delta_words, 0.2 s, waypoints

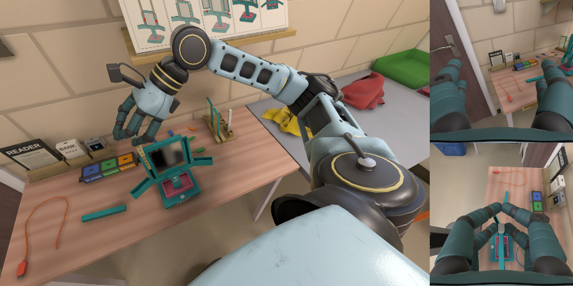R -188 278 258, -65 68 -33, -46 0 89, 0, tips 19 -6 130, 19 7 130, -19 11 131, -19 -11 131. L -509 299 -124, -11 7 99, 98 16 10, 112, tips 19 66 131, 19 -66 131, -19 -66 131, -19 66 131. Base. Head -39 50. Camera 594, 0 76 65, 100 0 0

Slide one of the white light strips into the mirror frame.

R right 1 down 38 tipaway 0t500501499i500497499m500494498r500506498 L right 0 tipaway 0 B500500500
